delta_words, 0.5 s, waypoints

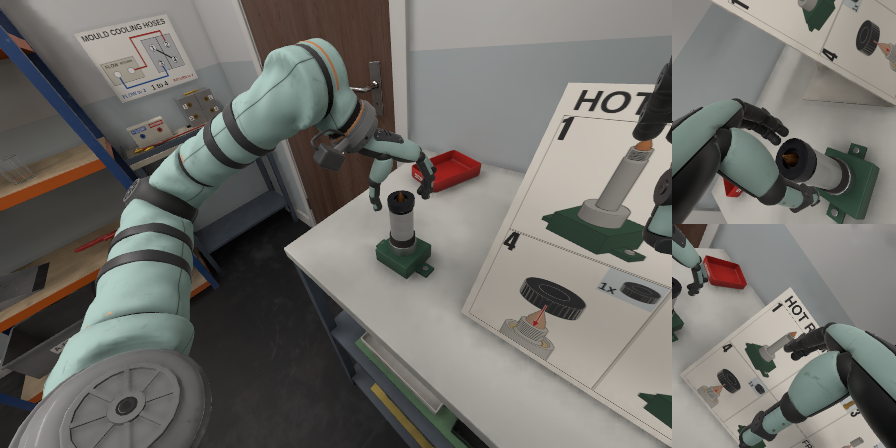R 146 90 112, 0 100 0, 63 0 78, 81, tips 13 -10 103, 18 89 104, 3 90 105. L 52 235 313, 0 100 0, -98 0 -19, 60, tips 12 -3 104, 17 -75 105, 3 -75 106. Base. Head 41 27. Camera 373, -13 64 75, 98 20 0

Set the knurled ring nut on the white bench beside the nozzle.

R right 0 tipaway 0 L left 1 up 2 near 1 ccw 1 close 29t500484500i500515500m500515500 B500500500
